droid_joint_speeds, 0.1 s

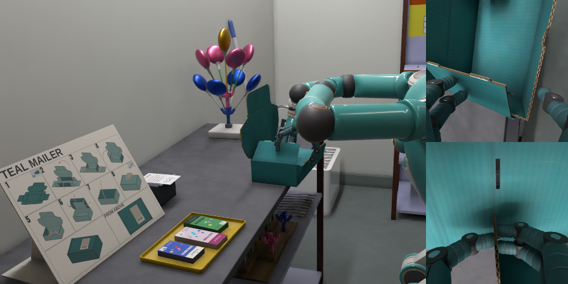R joints 100 56 -63 103 77 -88 -18, 550 -114 24, 19 4 -98, 4 100 5, 0, tips 0 -9 128, 12 5 130, -12 6 130. L joints 108 66 -64 130 72 -83 90, 483 89 102, 43 -17 -89, -90 -3 -43, 102, tips 0 64 143, 12 -61 145, -12 -49 147. Torso joints 365. Base. Camera 140 1588 593, 37 -89 -28, -93 -37 -6

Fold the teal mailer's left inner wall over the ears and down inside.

[-0.01, 0.00, 0.01, -0.01, 0.01, 0.01, -0.01, 1.00, 0.000, 0.000, 0.000, 0.000, 0.000, 0.000, 0.000, 0.000, 0.000, 0.00, -0.01, 0.00, -0.01, 0.00, 0.00, 0.00, 0.16, 0.000, -0.126, 0.025, 0.000, 0.048, 0.010, 0.000, 0.028, 0.000, 0.001, 0.000, 0.000, 0.00]
